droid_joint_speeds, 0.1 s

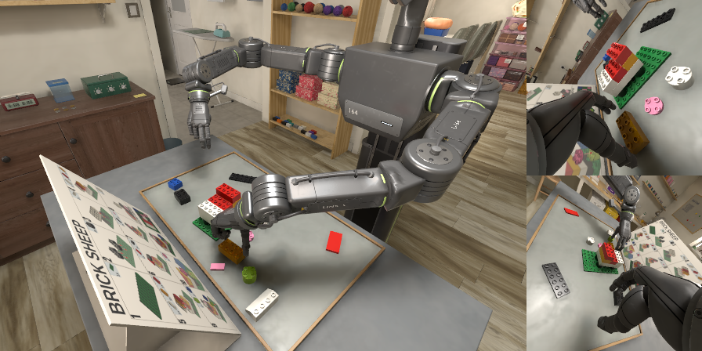R joints 97 67 -99 92 115 -57 -39, 539 -296 139, 0 -1 -100, 54 84 0, 44, tips 13 11 105, 20 68 105, 5 68 105, -8 34 56, -18 33 50. L joints 79 14 -84 50 103 -53 -55, 661 19 52, 17 3 -99, -19 98 0, 76, tips 13 5 104, 20 -84 106, 5 -84 105, -8 -34 56, -18 -33 50. Torso joints 714. Base. Camera 864 376 535, -52 -62 -59, -77 63 1

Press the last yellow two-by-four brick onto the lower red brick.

[0.00, 0.00, 0.00, 0.00, 0.00, 0.00, 0.00, 0.45, 0.000, 0.000, 0.000, 0.000, 0.000, 0.000, 0.000, 0.000, 0.000, 0.000, 0.000, 0.000, 0.000, 0.000, 0.000, -0.07, 0.00, -0.03, 0.02, -0.08, 0.11, 0.11, 0.05, 0.000, 0.000, 0.000, 0.000, 0.000, 0.000, 0.000, 0.000, 0.000, 0.000, 0.000, 0.000, 0.000, 0.000, 0.000, 0.000, 0.000, 0.000, 0.00]
